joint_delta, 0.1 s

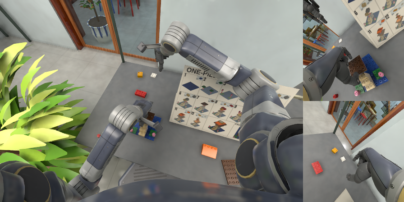R joints 31 70 -72 95 41 -84 49, 562 -99 202, 0 -1 -100, 100 8 0, 32, tips 15 14 124, 15 80 126, 7 43 74, -10 41 66, -21 39 60. L joints 31 3 -74 119 -5 -84 14, 350 -14 79, -1 -1 -100, -87 48 0, 33, tips 15 -14 110, 15 -80 111, 6 -45 65, -10 -41 58, -22 -41 52. Torso joints 538. Base. Camera 100 -9 643, 51 -6 -86, -12 -99 0

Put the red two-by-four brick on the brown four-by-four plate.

R500500500499500500500501t500500500i500499500m500500500r500500500l501500500 L442628535495588456577500t500500501i500500500m500501505r500500504l500501504 B500500500
